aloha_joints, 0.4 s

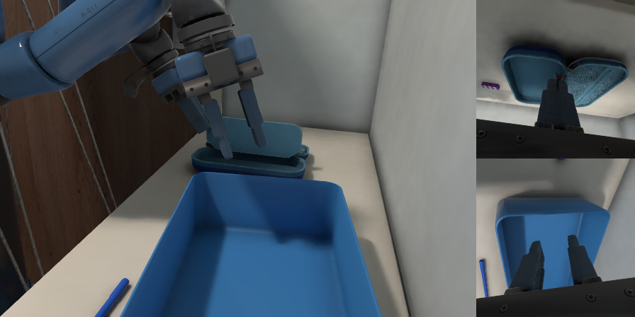R joints 3 -1 126 -6 -103 71, 471 -256 146, 36 -12 -93, 91 27 32, 34. L joints -45 -20 125 -21 -77 37, 370 40 76, 57 -6 -82, 13 99 1, 1. Torso joints 654. Base. Camera 506 -757 317, -7 93 -36, 99 9 4
[-0.779, -0.343, 2.174, -0.372, -1.348, 0.641, 0.02, 0.044, -0.024, 2.194, -0.105, -1.794, 1.235, 0.36, 0.654, 0.000, 0.000, 0.000]

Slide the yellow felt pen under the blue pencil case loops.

[-0.781, -0.343, 2.174, -0.373, -1.347, 0.642, 0.00, 0.350, -0.073, 2.240, -0.092, -1.795, 1.514, 0.36, 0.654, 0.000, 0.000, 0.000]
